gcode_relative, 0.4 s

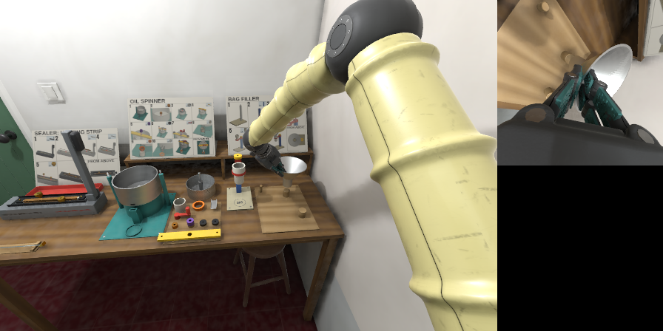R 906 -122 171, 35 -48 -80, 47 -65 60, 7. Camera 140 1 666, 85 1 -52, 1 -100 0

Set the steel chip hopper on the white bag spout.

G91 G1 X-3.5 Y15.4 Z89.9 A0.0 B0.0 C0.0 S0.0
